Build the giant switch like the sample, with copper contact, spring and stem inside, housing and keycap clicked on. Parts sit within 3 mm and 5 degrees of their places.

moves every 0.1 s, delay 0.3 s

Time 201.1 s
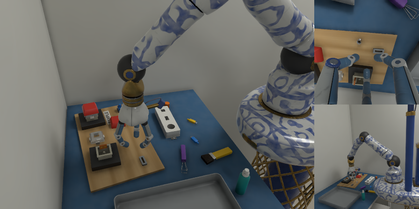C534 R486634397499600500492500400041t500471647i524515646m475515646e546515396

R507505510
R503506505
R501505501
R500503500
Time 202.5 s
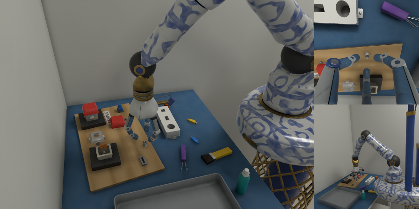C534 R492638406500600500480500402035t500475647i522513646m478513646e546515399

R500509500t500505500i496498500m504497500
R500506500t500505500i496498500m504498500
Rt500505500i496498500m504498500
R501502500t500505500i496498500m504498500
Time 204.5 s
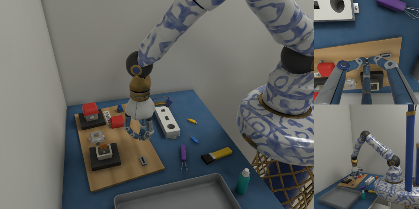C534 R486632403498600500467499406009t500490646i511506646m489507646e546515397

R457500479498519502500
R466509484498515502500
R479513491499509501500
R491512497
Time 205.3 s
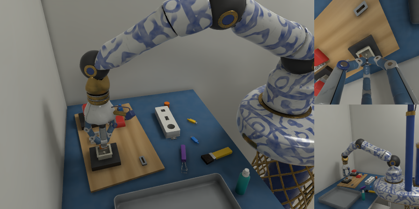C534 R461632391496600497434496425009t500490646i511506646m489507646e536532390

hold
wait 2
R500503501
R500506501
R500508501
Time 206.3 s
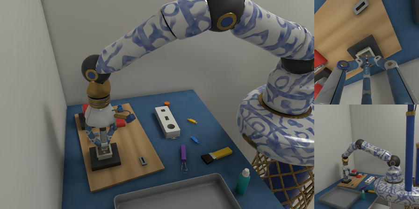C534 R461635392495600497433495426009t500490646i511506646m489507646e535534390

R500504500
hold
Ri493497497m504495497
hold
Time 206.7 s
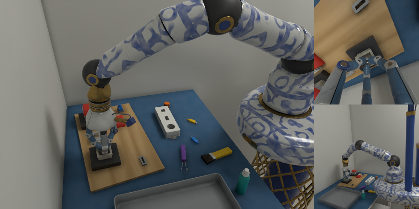C534 R461638392495600497434495425008t500490646i512506646m489507646e534535390

R500501501
hold
hold
Rt500503499i496498498m502497499
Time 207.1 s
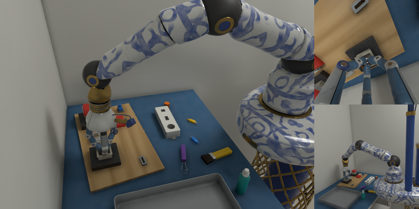C534 R461638391495600497434495425009t500490646i512507646m489507646e534536390

R500500501t500499500i500499500m501500500
Ri501500500m499500500
R500500501t500498500i501501500m498501500
Rt500497500i501501500m498501500
Rt500496500i502502499m497501500
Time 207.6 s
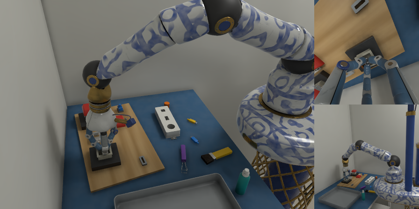C534 R461638391495600497433495425010t500489646i513507647m489508646e534535390

R500499501t500487500i507504499m490504500
R500497501t500479501i511507500m483508500
R500495502t500471501i515509501m478510500
R500493502t500482500i510506501m486507501
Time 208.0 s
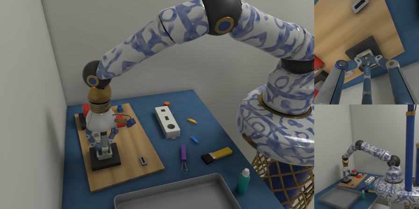C534 R461638391495600497433495426017t500486645i516509646m485510646e535535390

R501490509500502500500t500496500m496502501
R501488520500504499500t500504501m502499501
R501490534500506499500
R502492544500508499500t500502500m502499500
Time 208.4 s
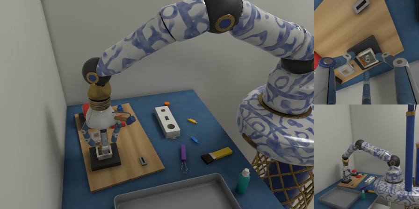C534 R461636392495600497433495426058t500460646i529517647m467519646e535534390

R502494550500509499500
R502495552500510499500
R502497553501510499500
R502499553501510499500e494504521
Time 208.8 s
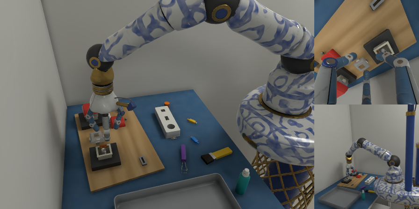C534 R461632408496600498426496433053t500465647i529517647m469517647e535531396

R502500553500510499500e493507522
R502501552500509499500
R502503551501509499500
R503504548501509499500
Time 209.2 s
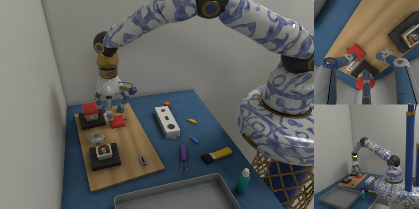C534 R462631433498600498416497446053t500465647i529517647m470517647e532532409

R502506538501507499500
R501506527501505500500
R500507514
R500506505
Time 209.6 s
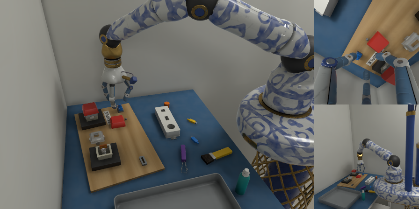C534 R463632451499600499410499456053t500465647i529517647m470517647e530535417

R500505501500500500500
R501503500
hold
R500500500
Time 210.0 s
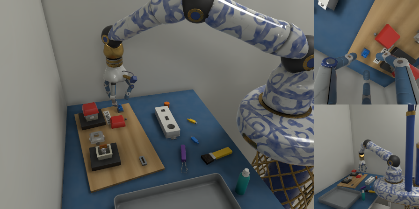C534 R463635457499600500409499459053t500465647i529517647m470517647e528538421

hold
R500500500
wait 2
R501506500500501500500t500505500i495497500m505497500
R502512500
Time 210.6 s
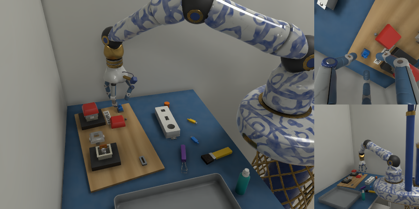C534 R463636457499600500409499459053t500465647i529517647m470517647e528538421

R502515500501502500500t500505500i495497500m505497500
R501514500t500505500i495497500m505497500
R501512500t500505500i495497500m505497500
R500509500t500505500i495497500m505497500
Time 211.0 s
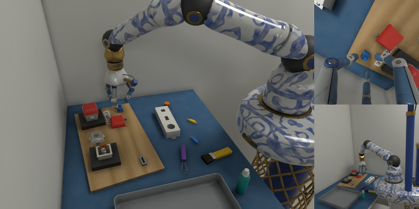C534 R464639457499600500409499460044t500469647i525515647m474515647e528539421

R500506500t500505500i495497500m505497500
R500503500t500505500i495497500m505497500
Rt500505500i495497500m505497500
Rt500505500i495497499m505497499
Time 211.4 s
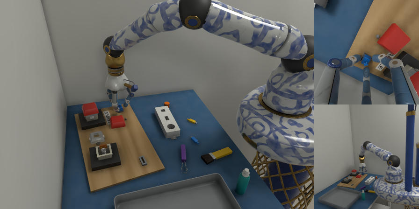C534 R464644457499600501408500461030t500476647i519511647m480511647e527542421

Rt500505500i499499499m505497499
R500500500t500501500i497498499m502499499
Rt500504498i493496497m506497497
Rt500506497i489494495m509495496
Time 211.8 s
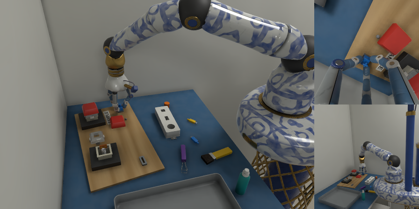C534 R464644457499600501408500461021t500481647i516509647m484509647e527542421

Rt500506497m509495496
hold
R501499500
R501495500
R500488499
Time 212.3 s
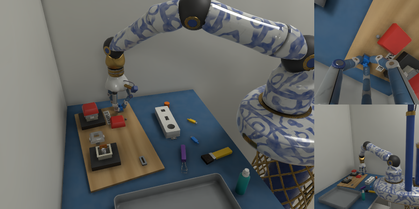C534 R464644457499600501408500461019t500482647i515509647m485509647e527543421

R500480492500495500500
R499475482500489500500
R498476468500480500500
R498480457500473499500e508483478
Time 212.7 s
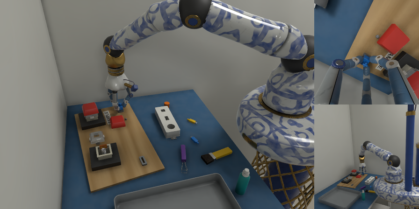C534 R464642457499600501408499461019t500482646i515509647m485508647e527541421

R498484451500468499500e508486476
R498488450500467500500
R498491450500467500500
R498494449500466500500
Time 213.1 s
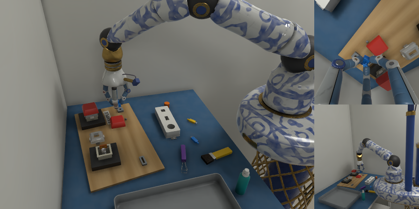C534 R463632442499600501426500433019t500482646i515508647m485508647e531532412

R497496448500466499500
R498497449500467499500
R498499449500467500500
R498501450500468500500
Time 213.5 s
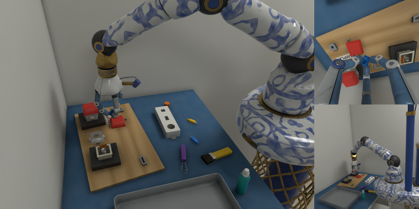C534 R462628423498600501461500408019t500482646i515508647m485508647e534528406

R498503456500472500500t500506497i492494496m508495496
R498505465500479500500
R499505479500488501500
R500505491
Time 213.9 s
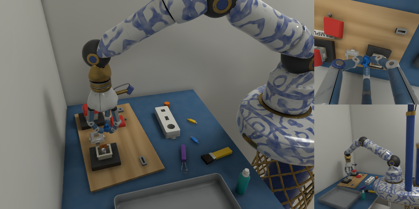C534 R462628401499600501509501400019t500482646i515508647m485508647e535529399

R500504497499499500500
R500503499
hold
hold
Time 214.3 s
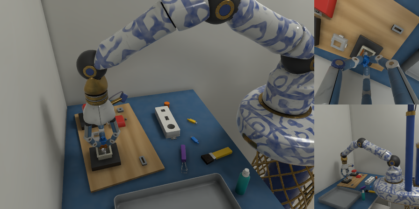C534 R461630391498600501530501405019t500482646i515508647m485508647e535531396

hold
hold
R500500500
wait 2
R499502500501500501500
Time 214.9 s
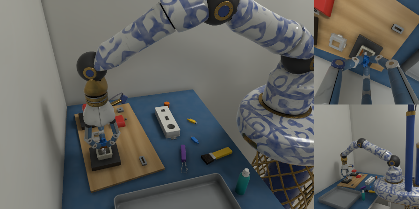C534 R461631390499600500530501405019t500482646i515508647m485508647e534532396

R499505501
R499507501
R499507501
R499505500
R500504500
R500504500
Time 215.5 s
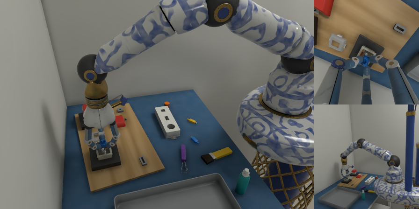C534 R461633391498600501530502405019t500482646i515508647m485508647e534533396

R500503500
hold
hold
hold
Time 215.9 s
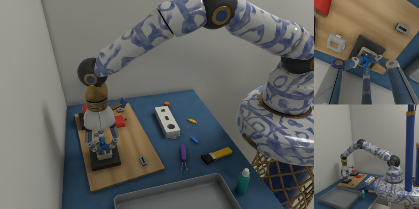C534 R460635391498600501530502405019t500482646i515508647m485508647e533534396

R500500500
hold
hold
Rt500503499i496498498m504497498
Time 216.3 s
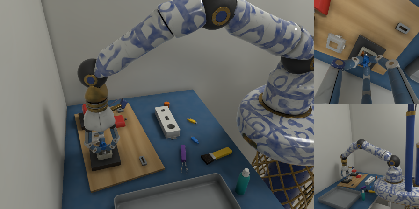C534 R460635390498600501530502405019t500482646i515508647m485508647e533534396

R500499500t500501500i499500500m501500500
Rt500499500i501500500m499501500
Rt500498500i501501500m499501500
Rt500498500i502501500m498501500
Rt500497500i502501500m498501500
R501498500t500492500i508505500m492505500e501499496
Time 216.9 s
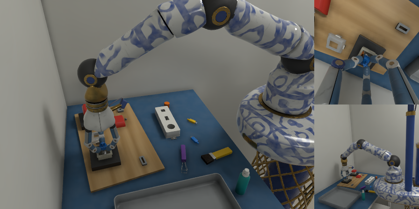C534 R460635390498600501530502405022t500480647i516509647m484509647e533534396

R501497500t500487500i512507500m488507500
R500495500t500483500i515509500m485509500
R499493503t500482500i516510500m484509500
R494491512499500500500t500483500i516509500m485509500
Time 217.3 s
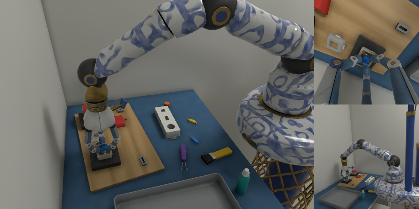C534 R460635390498600501530502405029t500476647i519511647m481511647e533534395

R489491522498499499500t500490500i511506499
R483496534497498498500t500496500
R479503542497498498500
R480510541497498499500
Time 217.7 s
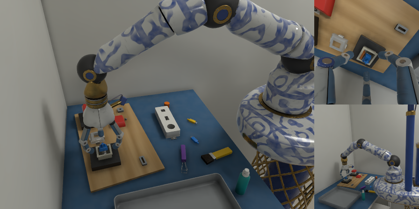C534 R460632392498600501530501405072t500454647i537522647m463521647e534533396

R484513532498498499500
R491512518
R496510507
R499506502
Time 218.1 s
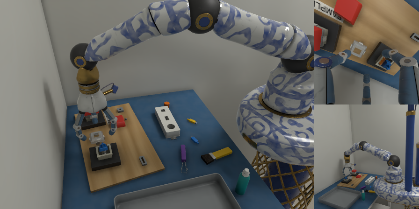C534 R452633408501600497533497406083t500450647i543525647m457525647e527541408

R499503500
R500501500
hold
hold
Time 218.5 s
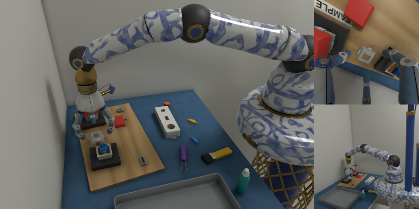C534 R449637413501600496533496406084t500450647i543525647m457525647e525548411

R500500500
hold
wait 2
R500505500t500505500i495498500m504498500
R501511500499500500500
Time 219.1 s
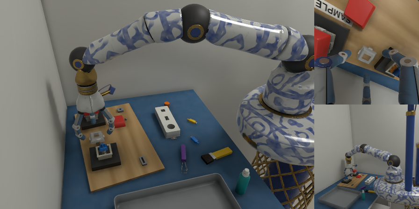C534 R449638413501600496533496406084t500450647i543525647m457525647e525548411

R501514501t500505500i496498500m504498500
R501514501t500505500i496497500m504497500
R500512500500501500500t500505500i496497500m505497500
R500509500t500505500i496498500m505497500
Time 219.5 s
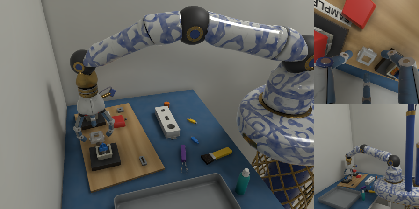C534 R449641413501600495533495406075t500455647i539523647m461523647e525550412

R500506500t500506500i496498500m505497500
R500504500t500506500i496498500m505497500
Rt500506500i496498500m505497500
Rt500506500i496498500m505497500
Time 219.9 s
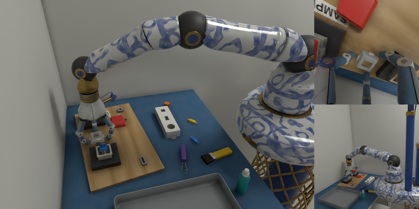C534 R449646413501600495533495406063t500461647i535520647m466519647e524553412

Rt500506500i496497500m505497500
Rt500506500i496497500m505497500
Rt500505498i495497498m506497497
Rt500511496i486492495m515492494
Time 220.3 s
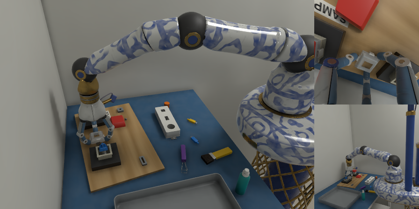C534 R449646413501600495533495406052t500468647i531518647m471517647e524553412

Rt500517493i478488491m522487490
Rt500517493i477488491m522487490
R500499500
R500494500m522488490
R500488500
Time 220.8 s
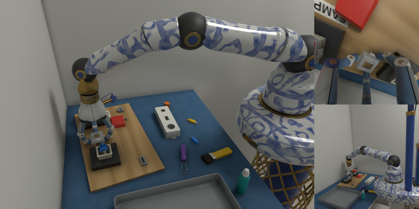C534 R449646413501600495533495406047t500471646i530517646m473515646e524553412

R500482500500501500500
R501479499500503500500
R501476498500511500500
R503475496501520499500
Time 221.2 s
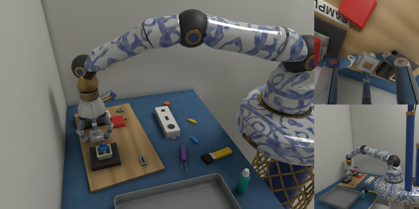C534 R449643413501600495532495406047t500471646i529517646m473515646e524551412

R504475493501527499500
R505477490501531500500e509481484
R506479488501533500500
R507480486500534500500
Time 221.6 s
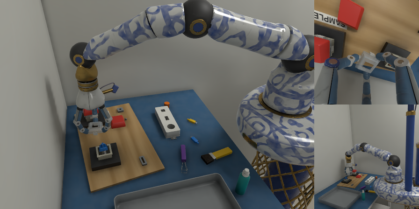C534 R450633412500600496512496401047t500471646i529517646m473515646e526544411

R508482485500534500500
R509484483500534500500
R510487481500534500500
R511491480500534499500t500515494i477489491m523489490
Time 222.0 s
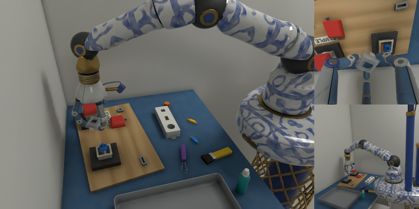C534 R453624407497600496464496407047t500471646i529517646m473515646e530536404

R512498479499534500500
R511504480499533500500
R509512484500528500500
R505518489500522500500e502507483
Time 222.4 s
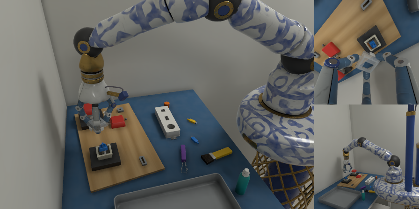C534 R458620397495600497420495441047t500471646i529517646m473516646e537529394

R503518494500513500500
R501514498
R501508500
R500504500
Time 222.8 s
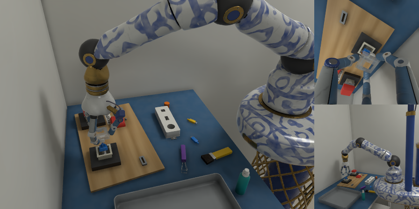C534 R460625392495600499405494469047t500471646i529517646m473516646e538529389

hold
hold
hold
hold
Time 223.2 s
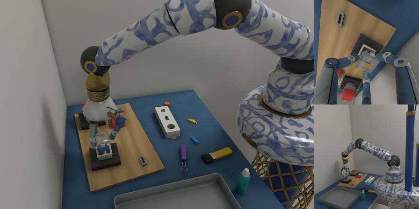C534 R460628392494600499405494470047t500471646i529517646m473516646e538531387

hold
R501506500499501501500
R502513501498501501500
R501516501497500497500
R498514501496500494500
R497512502496500494500
R498509501497500495500
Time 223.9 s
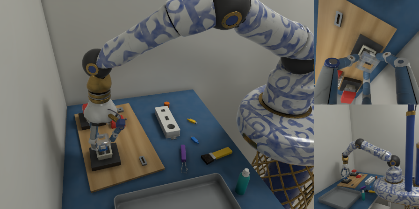C534 R461632392494600497405493471047t500471646i529517646m473516646e536533389

R500506501t500515495i476490491m524490490
R500504500
R501501499
R502500499
